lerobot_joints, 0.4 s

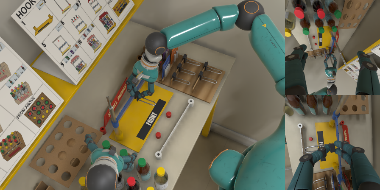R joints 97 65 -84 94 105 -62 49, 539 -161 209, 20 31 -93, 98 -5 19, 8, tips 0 -13 145, 12 12 147, -12 12 146. L joints 88 72 -60 116 -84 57 67, 481 94 303, 36 -54 -76, 93 12 35, 126, tips 0 75 145, 12 -74 147, -12 -74 147. Torso joints 483. Base. Camera 168 352 1208, 30 -44 -85, -88 -48 -6
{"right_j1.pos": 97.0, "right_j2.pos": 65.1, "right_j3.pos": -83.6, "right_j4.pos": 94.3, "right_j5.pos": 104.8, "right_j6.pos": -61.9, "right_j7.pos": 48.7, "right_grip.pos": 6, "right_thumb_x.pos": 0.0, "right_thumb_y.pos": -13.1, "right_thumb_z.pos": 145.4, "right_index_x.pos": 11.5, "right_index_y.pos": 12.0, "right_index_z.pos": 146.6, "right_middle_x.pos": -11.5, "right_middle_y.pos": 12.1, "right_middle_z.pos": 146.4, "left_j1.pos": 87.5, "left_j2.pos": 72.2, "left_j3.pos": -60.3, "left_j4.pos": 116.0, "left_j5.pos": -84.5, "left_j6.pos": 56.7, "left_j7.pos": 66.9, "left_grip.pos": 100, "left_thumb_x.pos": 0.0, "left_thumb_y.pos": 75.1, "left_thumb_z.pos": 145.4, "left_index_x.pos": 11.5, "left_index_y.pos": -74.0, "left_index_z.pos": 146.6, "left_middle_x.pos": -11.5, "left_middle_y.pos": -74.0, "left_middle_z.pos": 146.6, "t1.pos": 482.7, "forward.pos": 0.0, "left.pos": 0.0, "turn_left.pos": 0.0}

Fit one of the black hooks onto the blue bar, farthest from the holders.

{"right_j1.pos": 98.5, "right_j2.pos": 54.1, "right_j3.pos": -83.0, "right_j4.pos": 83.9, "right_j5.pos": 103.8, "right_j6.pos": -63.0, "right_j7.pos": 49.9, "right_grip.pos": 0, "right_thumb_x.pos": 0.0, "right_thumb_y.pos": 0.1, "right_thumb_z.pos": 139.3, "right_index_x.pos": 11.5, "right_index_y.pos": 1.8, "right_index_z.pos": 143.0, "right_middle_x.pos": -11.5, "right_middle_y.pos": 3.2, "right_middle_z.pos": 142.8, "left_j1.pos": 87.6, "left_j2.pos": 72.3, "left_j3.pos": -60.2, "left_j4.pos": 116.1, "left_j5.pos": -84.5, "left_j6.pos": 56.7, "left_j7.pos": 67.0, "left_grip.pos": 100, "left_thumb_x.pos": 0.0, "left_thumb_y.pos": 75.1, "left_thumb_z.pos": 145.4, "left_index_x.pos": 11.5, "left_index_y.pos": -74.0, "left_index_z.pos": 146.6, "left_middle_x.pos": -11.5, "left_middle_y.pos": -74.0, "left_middle_z.pos": 146.6, "t1.pos": 482.1, "forward.pos": 0.0, "left.pos": 0.0, "turn_left.pos": 0.0}
